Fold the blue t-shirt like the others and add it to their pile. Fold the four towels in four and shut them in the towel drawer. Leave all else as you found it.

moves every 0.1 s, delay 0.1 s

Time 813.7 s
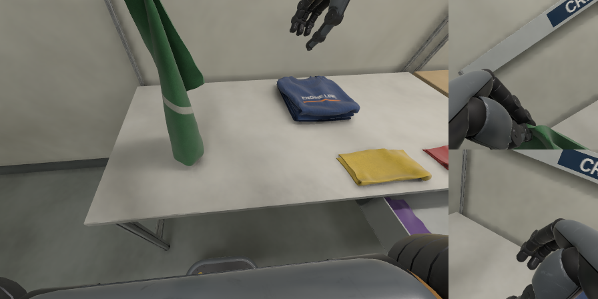C553 R545535356463593504477486596047t517515623i526578625m506579624r485579621e620520260 L462507350505593535509535407000t514458623i524450625m506448625r487453621e390514270 E495552

hold
hold
hold
hold
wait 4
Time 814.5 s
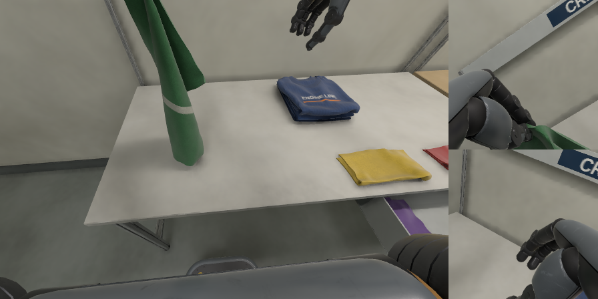C553 R545535356463593504477486596047t517515623i526578625m506579624r485579621e620520260 L462507350505593535509535407000t514458623i524450625m506448625r487453621e390514270 E495552

hold
hold
hold
hold
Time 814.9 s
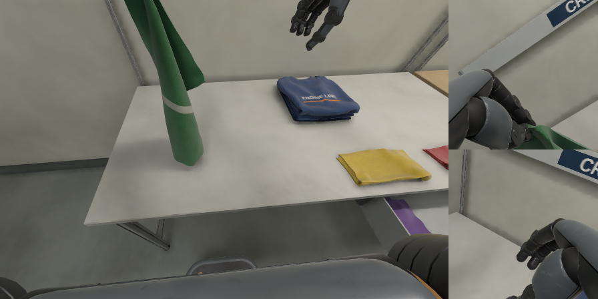C553 R545535356463593504477486596047t517515623i526578625m506579624r485579621e620520260 L462507350505593535509535407000t514458623i524450625m506448625r487453621e390514270 E495552

hold
hold
hold
hold
